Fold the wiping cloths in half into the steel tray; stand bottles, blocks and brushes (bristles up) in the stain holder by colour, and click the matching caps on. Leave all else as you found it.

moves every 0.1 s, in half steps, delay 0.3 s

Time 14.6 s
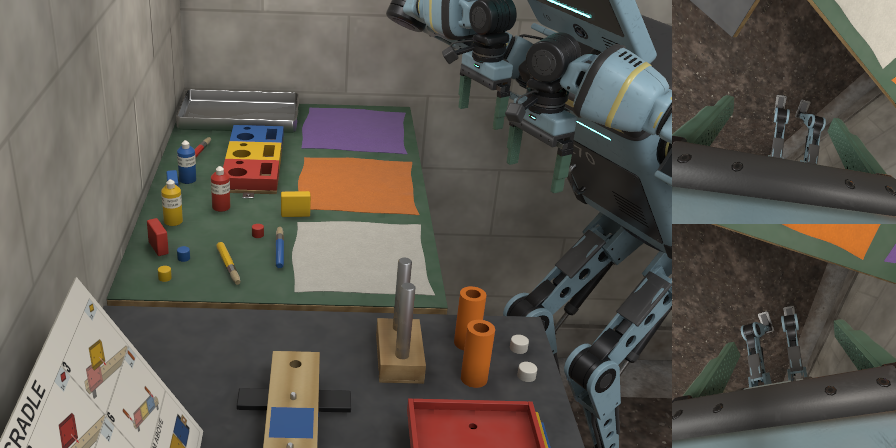C530 R579675683500600499453501588110e546637751 L589667601500600500454499589110e652633560

hold
R500494500e494512492 L500494500e493510496
R500482500e484526480 L500482500e481522493
R500468500e481528469 L500466500e475520494
R500454500500500502500e485518466 L500452500500500502500e474508498
R502448500e491504469 L500446500e475498502
R502452500e496494474 L502452500e482488506
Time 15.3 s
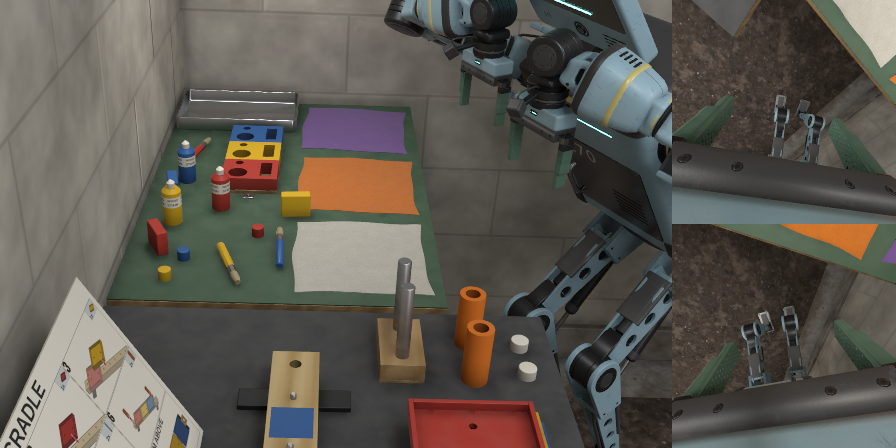C530 R579672683500600499453501588110e544639749 L589664601500600500454499589110e650635559

R500462498e498490481 L500462502e490478506
R500464500e500490484 L500464500e497470505
R500462500e501482488 L500462500e501464504
R500460500e505470497 L500460500e503458505
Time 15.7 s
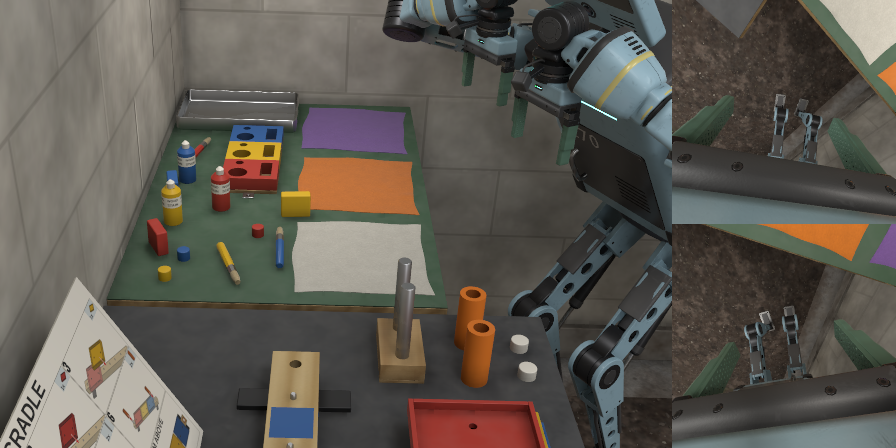C530 R579662683499600499453501588110e542641742 L589653601499600500454499589110e645635559

R500460500e505462503 L500462500e505456505
R498470500e506466508 L498472500e505464503
R498488500500500498500e504482507 L498488500500500498500e504478501
L498500500e502490500
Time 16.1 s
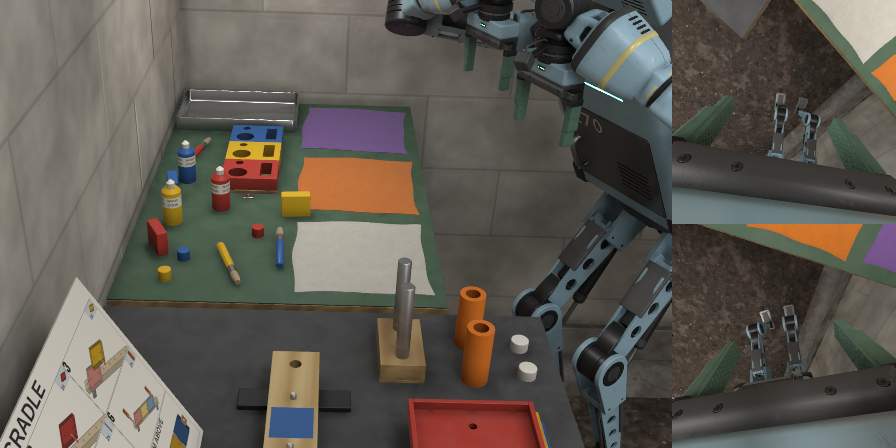C530 R579653683499600499453501588110e543636740 L589644601499600500454499589110e645627560

Le500502500
hold
hold
hold
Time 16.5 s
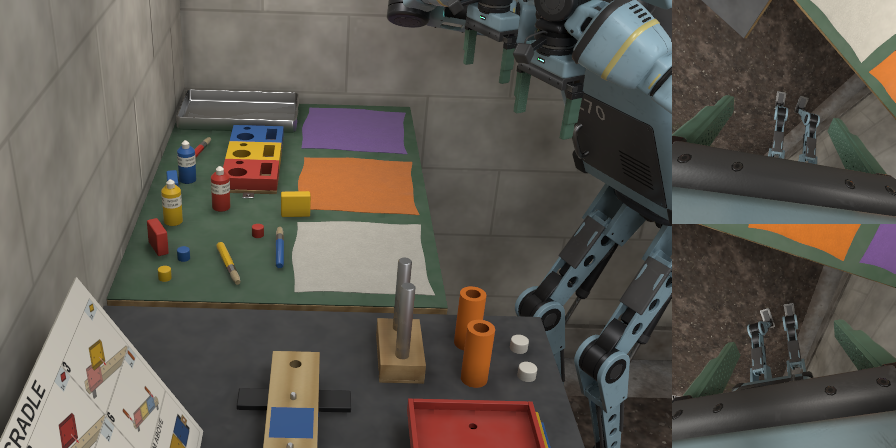C530 R579651683500600499453501588110e543632741 L589642601500600501454500589110e646622561

B500501498
B502504494
B504508487
B506513480
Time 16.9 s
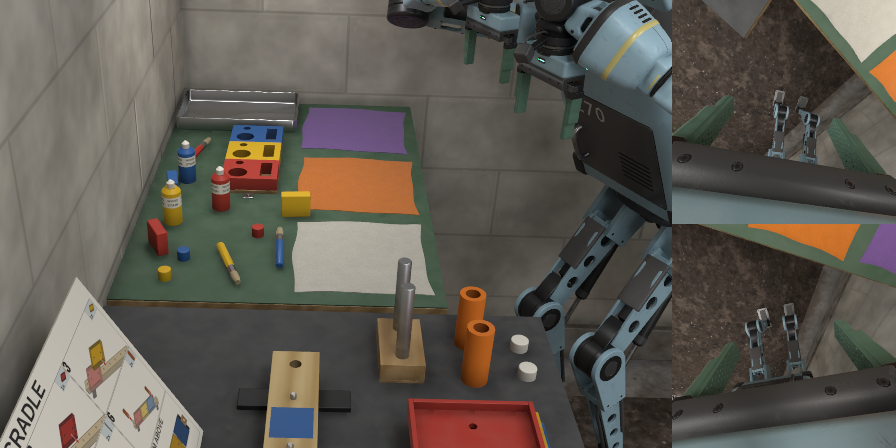C530 R579650683500600499453501588110e543632741 L589642601500600501454499589110e646622561

B508517474
B510521468
B512524463
B513527458
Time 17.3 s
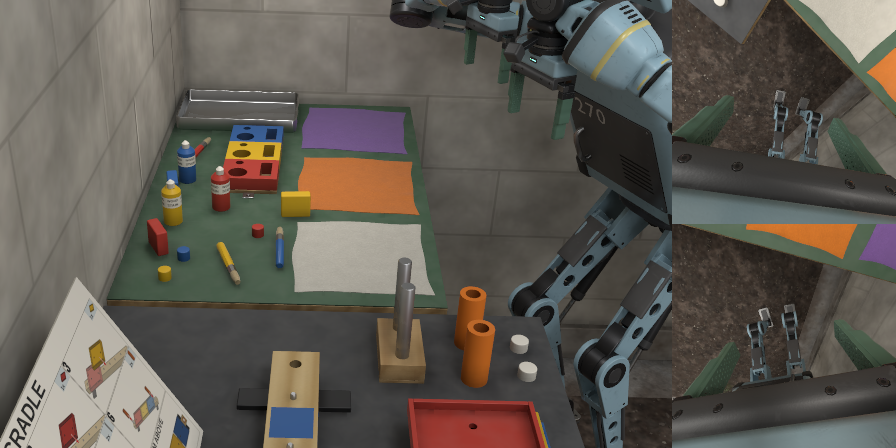C530 R579650683500600499457501590110e545632742 L585642600500600500458500591110e641622558

B515529454
B516531450
B517534446
B518535444
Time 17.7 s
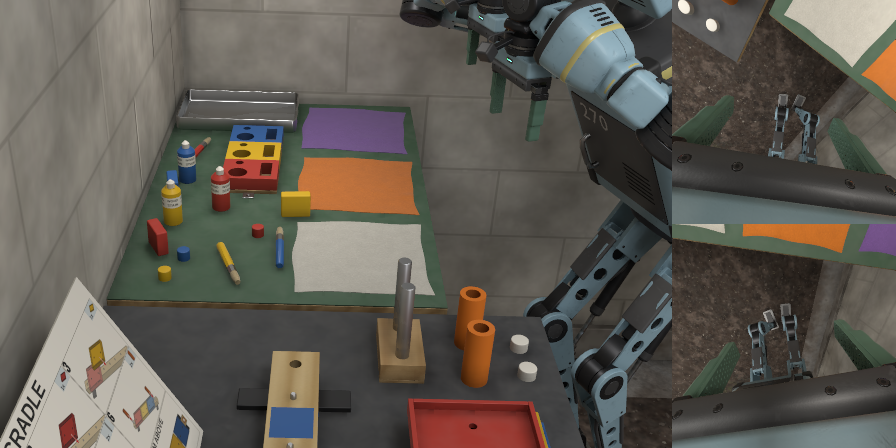C530 R578650681500600499468501595110e551632744 L575642598500600500469499595110e627622551

B519536443
B519537442
B519537441
B519537441
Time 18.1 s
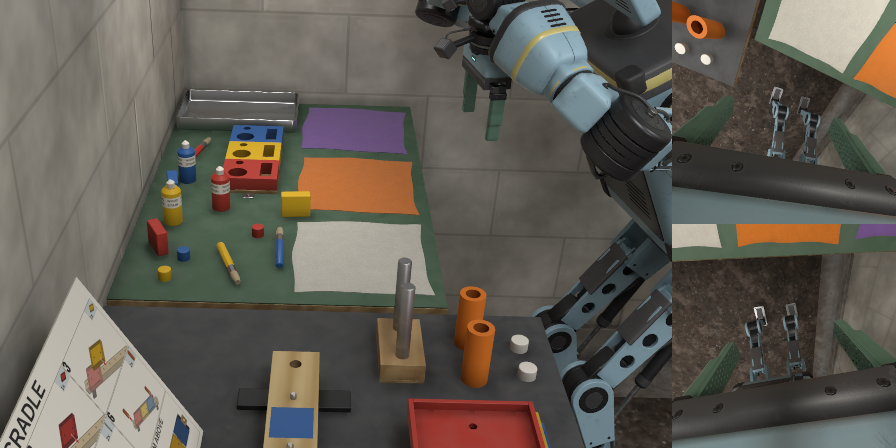C530 R577650680499600499484501599110e561632746 L560642599500600501485499599110e604622543

B519536443
B518535444
B517533447
B516531451
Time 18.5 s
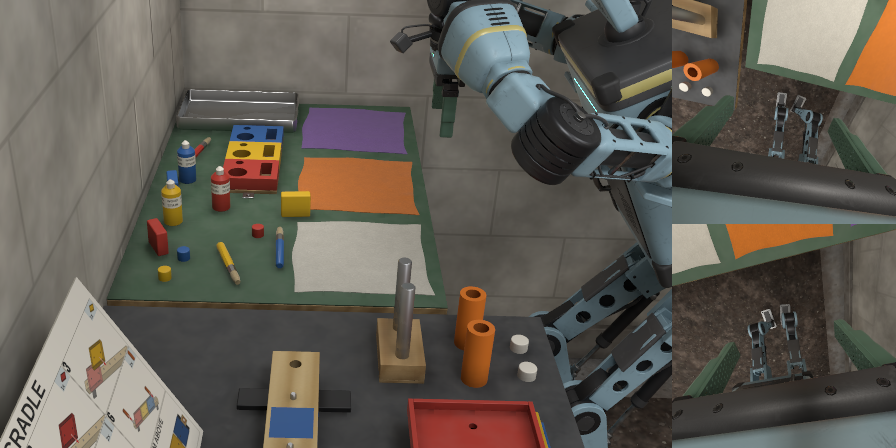C530 R576650678499600499502501600110e571632746 L544642601500600501503499600110e578622539

B514528456
B513525459
B511522464
B509519470
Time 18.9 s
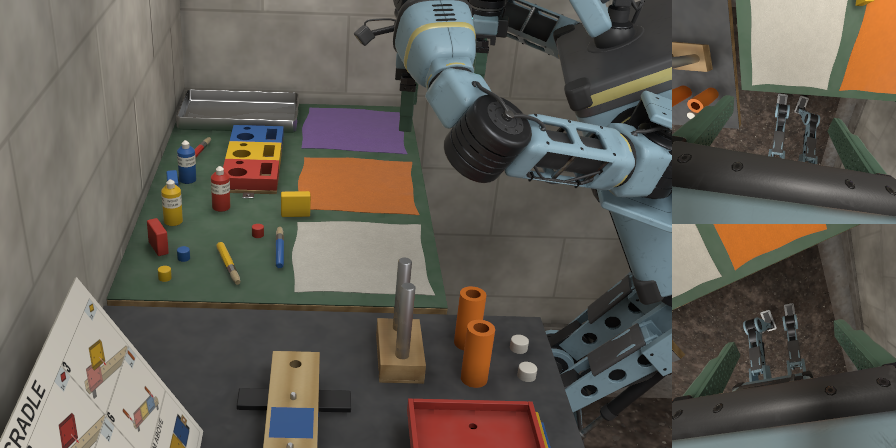C530 R574650677499600499518501598110e581632745 L531642606500600501518499598110e554622540

B507515477
B505512483
B503507489
B502503495
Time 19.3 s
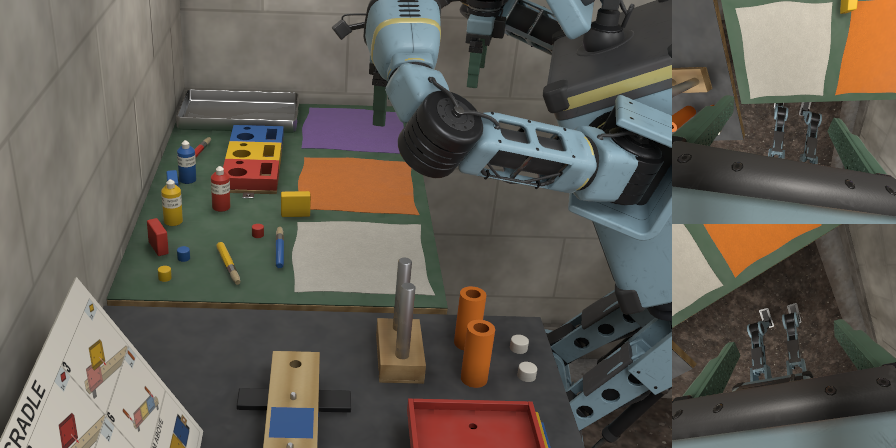C530 R573650677499600499528501596110e587632744 L523642611500600501528499596110e538622542

hold
hold
hold
hold
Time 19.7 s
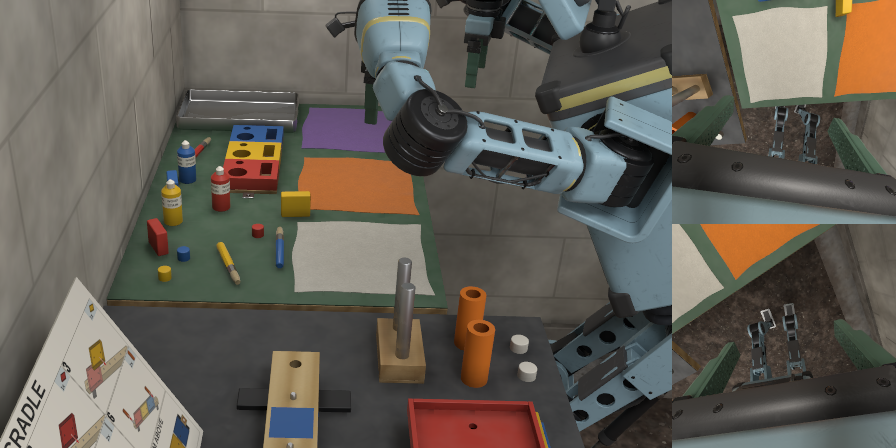C530 R573650677499600500530501595110e589632743 L521642612500600501531499595110e532622543

hold
hold
R494506490500498500460e500488498 L496508501500498500460
R489514477500496500460e496478493 L490516500500498500460e502500492
R479524458500494500460e488472481 L480530499500496500460e504494491
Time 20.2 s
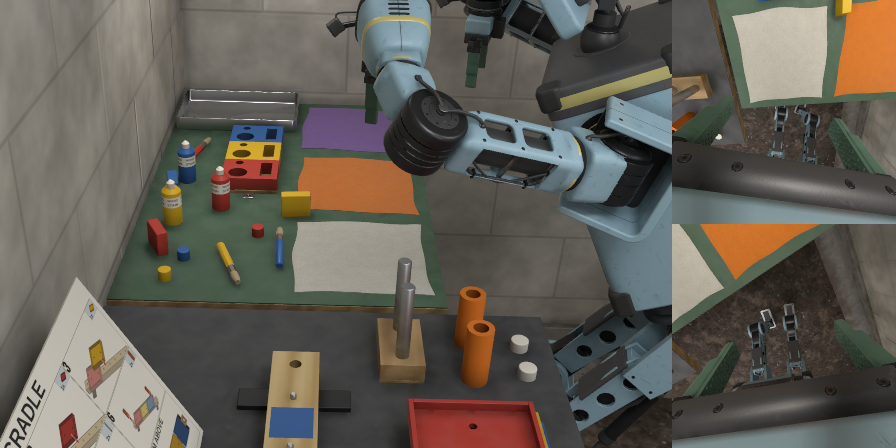C530 R573650677499600499530501595110e589632743 L521642612500600501531499595110e532622543

R471532442500492500468e479466468 L471540499500492500468e505496489
R465540432500492500500e477458458 L466550498500490500500e505494487
R463542430500492500500e471468450 L465550500500490500500e506488491
R463542430500490500500e462492444 L465550500500490500500e501500494
